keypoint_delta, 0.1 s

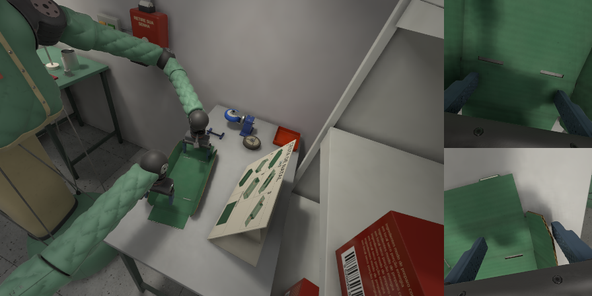R -147 740 456, 0 100 0, -97 0 22, 92. L -25 759 738, 0 100 -1, -98 0 22, 108. Base. Camera 774, 10 69 72, 99 -14 0

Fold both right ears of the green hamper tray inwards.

R551506503495500502507500498 L499509501495500501504500499
